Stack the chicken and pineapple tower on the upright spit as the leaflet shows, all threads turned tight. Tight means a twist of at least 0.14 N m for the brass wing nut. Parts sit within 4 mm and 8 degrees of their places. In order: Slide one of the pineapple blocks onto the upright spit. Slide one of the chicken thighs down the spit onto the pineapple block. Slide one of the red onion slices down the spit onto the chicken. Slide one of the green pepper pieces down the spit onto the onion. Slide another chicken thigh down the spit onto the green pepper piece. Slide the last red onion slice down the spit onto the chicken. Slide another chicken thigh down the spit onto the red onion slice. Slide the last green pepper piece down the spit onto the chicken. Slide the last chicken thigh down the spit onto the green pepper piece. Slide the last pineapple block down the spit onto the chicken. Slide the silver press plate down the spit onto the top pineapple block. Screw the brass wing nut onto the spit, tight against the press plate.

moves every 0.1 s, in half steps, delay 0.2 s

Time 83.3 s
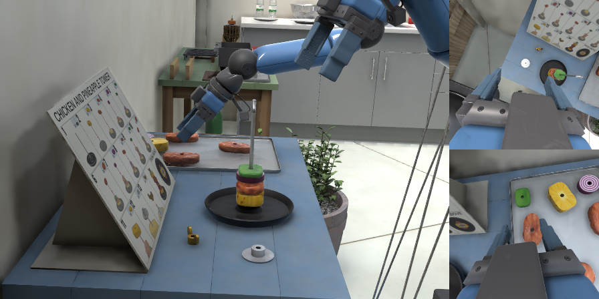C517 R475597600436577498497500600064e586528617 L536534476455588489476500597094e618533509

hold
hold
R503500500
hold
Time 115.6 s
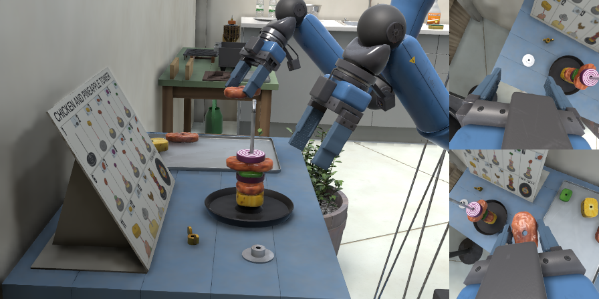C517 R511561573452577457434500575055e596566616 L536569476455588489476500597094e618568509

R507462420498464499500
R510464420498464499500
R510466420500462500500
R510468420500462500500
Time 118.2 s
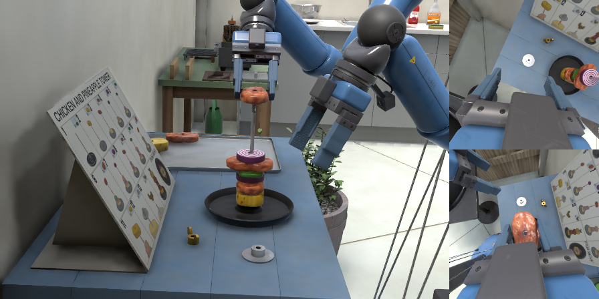C517 R517555523498576436400500503055e576552596 L536569476455589489476500597094e618568509

R500508500
R500508500
R500510500
R502510501
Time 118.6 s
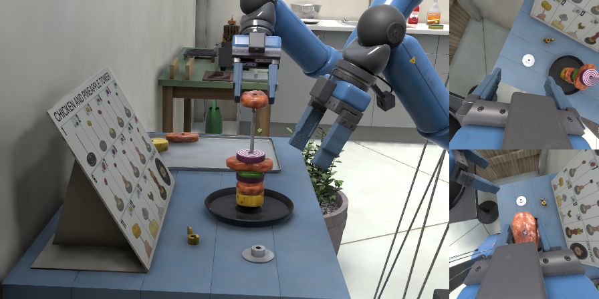C517 R517557523498576436400500503055e577553596 L536569476455589489476500597094e618568509

R502510501
R500510500
R500510500
R500508500
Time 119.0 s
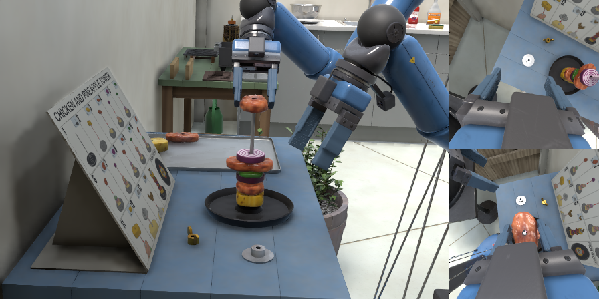C517 R517559523498576436400500503055e578554597 L536569476455589489476500597094e618568509

R502506501
hold
hold
hold
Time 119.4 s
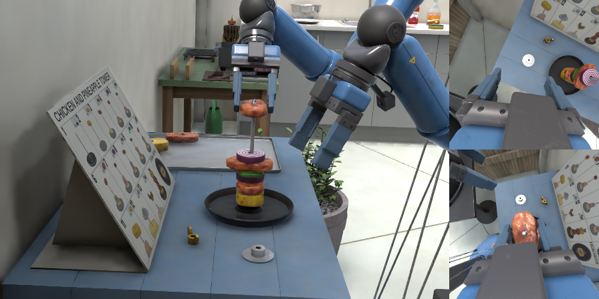C517 R517561523498576436400500503055e578554597 L536569476455589489476500597094e618568509

R500514500
R500532500
R500548500
R500558500
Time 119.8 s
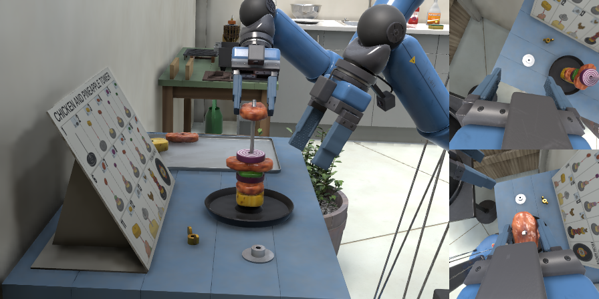C517 R517564523498576436400500503055e579555598 L536569476455588489476500597094e618568509

R500560500
R502554501
R502540501
R500526500
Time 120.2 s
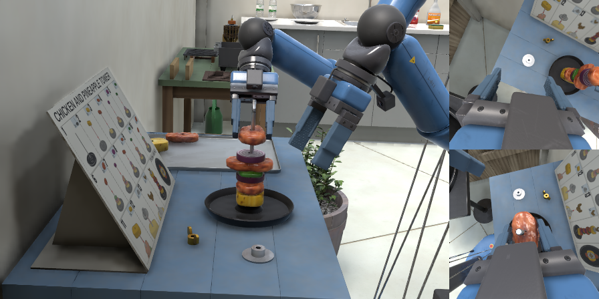C517 R517577523498576436400500503055e583558600 L536569476455589489476500597094e618568509

R500514500
R501506498500500500516
hold
R502500501
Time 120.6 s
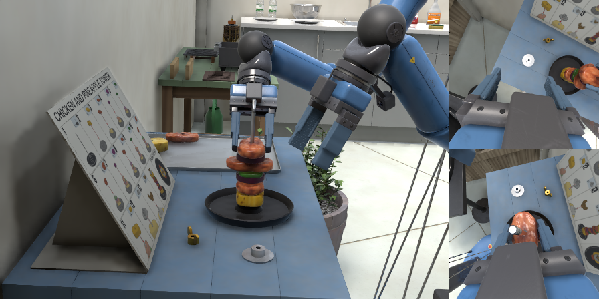C517 R517581523498576435400500503055e584558601 L536569476455588489476500597094e618568509

hold
hold
hold
hold
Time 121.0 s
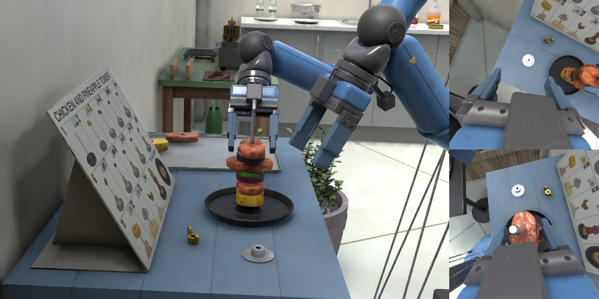C517 R517581523498576435400500503071e584558601 L536569476455588489476500597094e618568509

hold
R500484513
R501468527500502500500
R497462534500508500500
R491466539500518500500
R477476546500526500500
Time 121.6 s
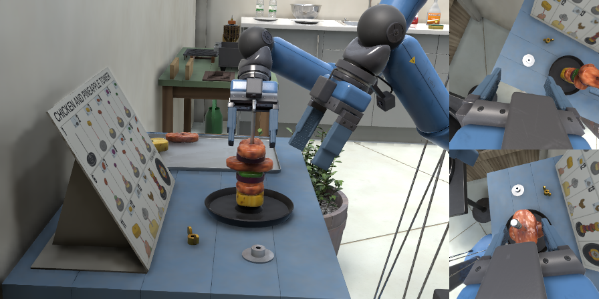C517 R517577526497576436400500504071e584559602 L536569476455589489476500597094e618568509

R462486552501532498500
R451496555503536500500
R445502559503538500488
R444506560503536500500
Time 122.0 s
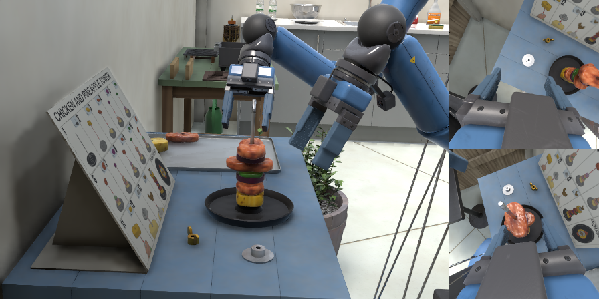C517 R511572537484577438403500525071e585560606 L537569476455588489476500597094e618568509

R441510560501536498500
R439514561501536498500
R439516561503536500500
R439520561503538500500
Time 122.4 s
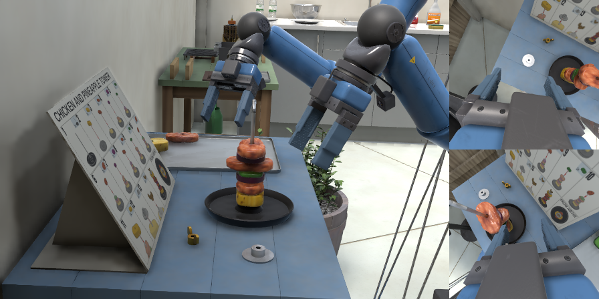C517 R498574550469578446414501551059e584560609 L536569476455588489476500597094e618568509

R436520561503538500500
R436522561501536498500
R436524561501536498500
R437526562501536498500
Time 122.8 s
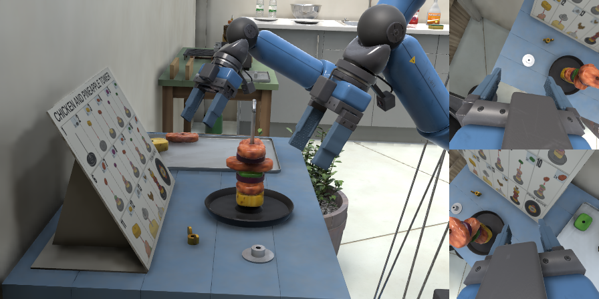C517 R484579563456579458432500573059e580559611 L536569476455588489476500597094e618568509

R436526561503536500500
R436530561501538498500
R437532559501538498500
R440536559501536498500
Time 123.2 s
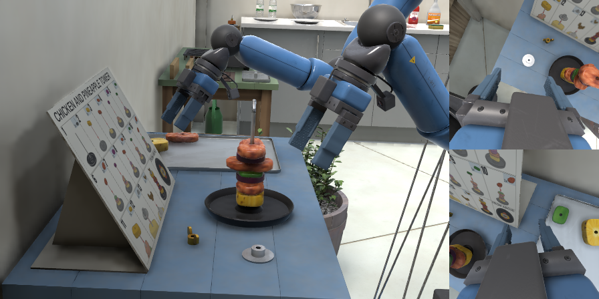C517 R469585577447580472454500589059e574556613 L536569476455588489476500597094e618568509

R441536558501536498500
R445538553501534498500
R453538547501528498500
R467534533501520498500
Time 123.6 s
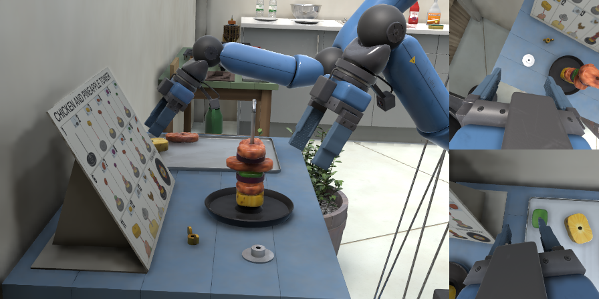C517 R456593590443581488480500598059e566550613 L536569476455588489476500597094e618568509

R482524519500512500500
R494512508500506500500
R499504502
hold
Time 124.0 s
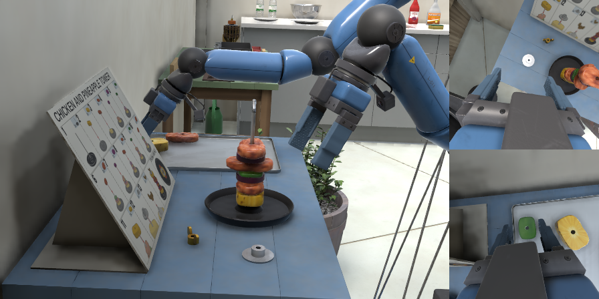C517 R449600596443582496494500600059e561545613 L536569476455589489476500597094e618568509

hold
hold
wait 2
R502516501500502500500
R502532501500504500500
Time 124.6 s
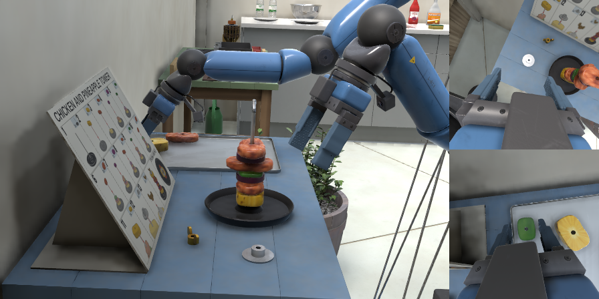C517 R449600596443582496494500600059e561545613 L536569476455589489476500597094e618568509

R500540500500504500500
R500540500
R500538500
R500532500
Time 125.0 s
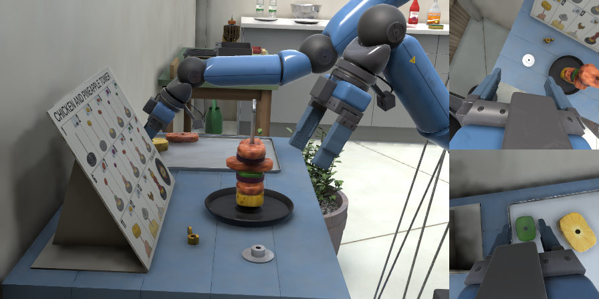C517 R449607596443582498496500600059e559544612 L536569476455588489476500597094e618568509

R500516500
hold
hold
R501500498500502500487
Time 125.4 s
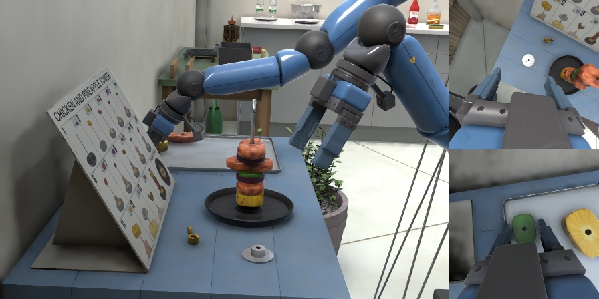C517 R449613596443582498496500600059e558542612 L536569476455588489476500597094e618568509

hold
hold
hold
R502498501
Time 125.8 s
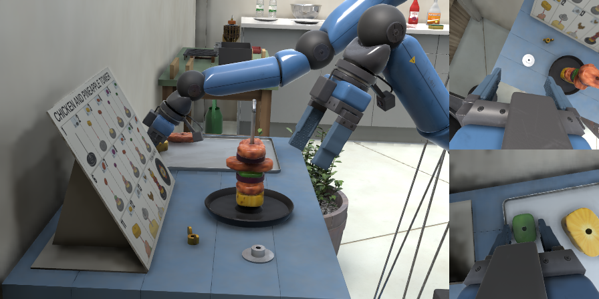C517 R449613596443582498497500600052e558542612 L536569476455588489476500597094e618568509

hold
hold
R500498500500500500497
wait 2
R503488497500494500500
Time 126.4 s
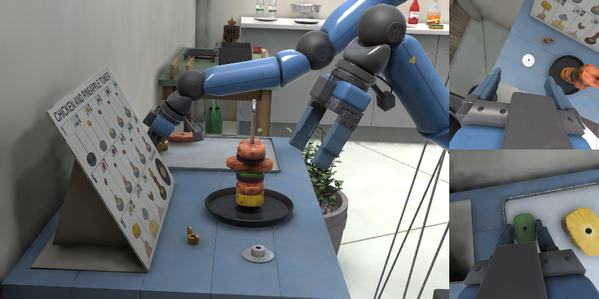C517 R449613596443582498497500600048e558542612 L536569476455588489476500597094e618568509

R504474493500488500500
R512460486499482502500
R521452478499476502500
R529450469502474501500
